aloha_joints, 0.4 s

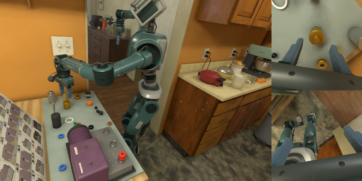R joints -1 123 35 136 -44 86 -125, 252 -243 346, 0 0 -100, 0 -100 0, 110. L joints 77 52 -83 91 81 -87 94, 500 288 107, 1 0 -100, 82 -57 0, 57. Torso joints 465. Base. Camera 157 1067 604, -8 -88 -47, -99 1 13
[1.342, 0.899, -1.450, 1.581, 1.421, -1.511, 1.638, 0.52, -0.016, 2.147, 0.618, 2.372, -0.771, 1.507, -2.175, 1.00, 0.465, 0.000, 0.000, 0.000]

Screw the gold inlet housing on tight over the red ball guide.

[1.315, 0.888, -1.497, 1.556, 1.404, -1.441, 1.633, 0.52, -0.017, 2.147, 0.617, 2.373, -0.772, 1.506, -2.175, 1.00, 0.465, 0.000, 0.000, 0.000]
